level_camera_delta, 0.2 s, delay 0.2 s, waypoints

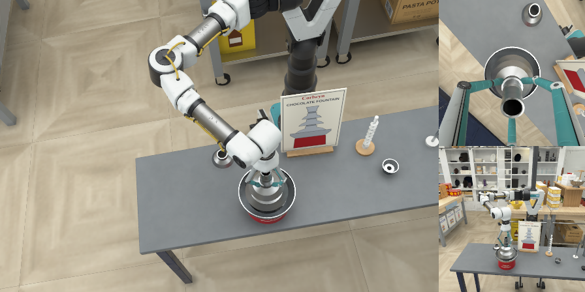R 9 1305 573, 0 100 0, 87 0 49, 43, tips 0 -27 199, 25 15 199, -23 14 199. Base. Camera 1519, -10 87 48, 99 11 0

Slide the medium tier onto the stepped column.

R499490500500500500505t500497500i502501501m498501500 B500501500
